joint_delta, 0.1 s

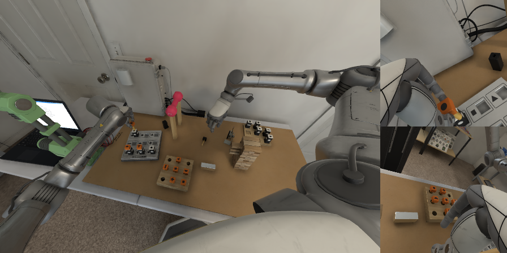R joints 60 78 -63 117 123 -68 -74, 492 -278 218, 1 1 -100, -44 90 0, 17, tips 15 27 134, 16 75 136, 7 47 80, -11 43 71. L joints 41 30 -36 100 31 -79 33, 708 140 167, -1 0 -100, -95 30 1, 9, tips 16 -33 134, 17 -68 135, 7 -48 68, -11 -46 60. Torso joints 751. Base. Head -18 48. Camera 131 -26 698, 63 -21 -75, -31 -95 0

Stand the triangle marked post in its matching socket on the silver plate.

R478537510446539416368501t499500500i500500500m500500500r500500500 L511492500438495543485491t502483495i503516494m500500500r500500500 T501 B500500500
